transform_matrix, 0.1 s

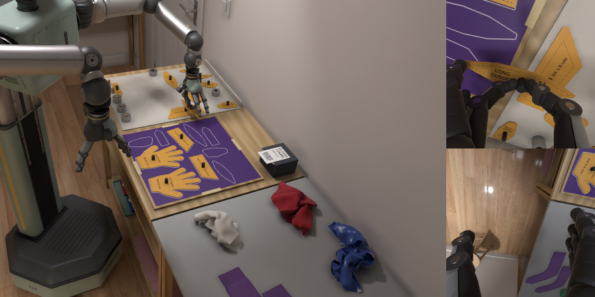R 491 -301 339, -1 0 -100, 50 87 0, 126, tips 0 -75 145, 23 74 147, 0 74 147, -23 74 147. L 489 429 84, 4 -2 -100, -91 40 -4, 8, tips 0 15 145, 23 -78 145, 0 -11 146, -23 -81 144. Base. Camera 1064 -1123 1197, -19 75 -63, 94 32 10
right matrix: -0.867 0.498 -0.007 0.491 0.498 0.867 0.001 -0.301 0.007 -0.003 -1.000 0.339; gripper: 0.126; thumb: 0.000 -0.075 0.145; index: 0.023 0.074 0.147; middle: 0.000 0.074 0.147; ring: -0.023 0.074 0.147
left matrix: -0.404 -0.914 0.035 0.489 -0.915 0.403 -0.025 0.429 0.009 -0.042 -0.999 0.084; gripper: 0.008; thumb: 0.000 0.015 0.145; index: 0.023 -0.078 0.145; middle: 0.000 -0.011 0.146; ring: -0.023 -0.081 0.144
base: 0.000 0.000 0.000

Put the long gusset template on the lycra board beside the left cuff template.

right matrix: -0.867 0.498 -0.007 0.491 0.498 0.867 0.002 -0.301 0.007 -0.002 -1.000 0.339
left matrix: -0.384 -0.923 0.035 0.520 -0.923 0.384 -0.025 0.376 0.010 -0.042 -0.999 0.083; gripper: 0.000; thumb: 0.000 0.001 0.139; middle: 0.000 0.009 0.137
base: 0.000 0.000 -0.001
